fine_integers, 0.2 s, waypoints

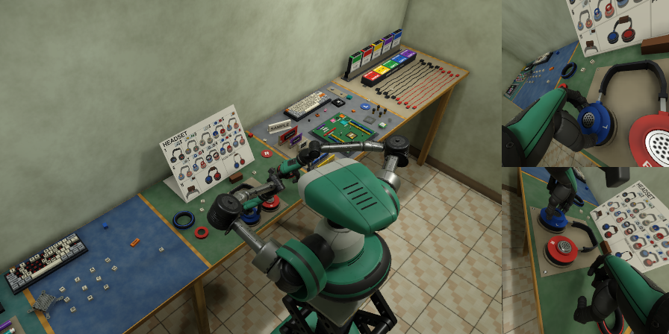R 474 -221 60, 0 0 -100, 72 70 0, 28, tips 16 17 107, 16 77 108, 7 44 74, -10 40 66, -21 39 60. L 472 12 50, 0 0 -100, -73 -69 0, 51, tips 15 -13 124, 24 -79 125, 6 -79 125, -10 -43 56, -22 -42 51. Base. Camera -372 787 1426, 53 -49 -70, -68 -73 0
47373,-22123,5976,12189,28953,12,2793,1576,1734,10680,1600,7691,10801,653,4364,7408,-992,4042,6571,-2130,3884,5970,47153,1227,4955,-28839,12409,-70,5098,1451,-1292,12413,2413,-7929,12508,581,-7853,12532,-999,-4304,5612,-2184,-4179,5060,0,0,0

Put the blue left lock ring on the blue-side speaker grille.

47435,-22130,5958,12190,28952,1,2830,1573,1742,10680,1597,7698,10798,654,4365,7419,-998,4036,6578,-2105,3889,5995,47224,1224,4870,-25066,18929,-65,3602,1587,-2605,12322,2364,-7183,12438,591,-7231,12419,-1021,-4248,5582,-2147,-4180,5054,-5,-10,-2
